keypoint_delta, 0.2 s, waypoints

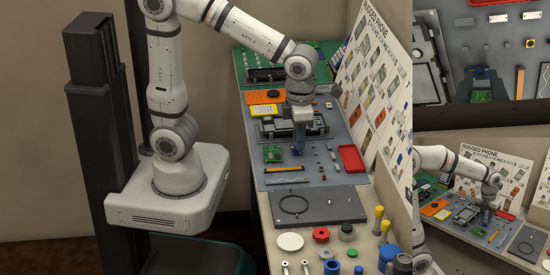R 185 891 1328, 0 100 0, 4 0 -100, 26. Camera 930, -3 55 84, 100 6 0

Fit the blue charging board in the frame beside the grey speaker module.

R500512500500500494500500506
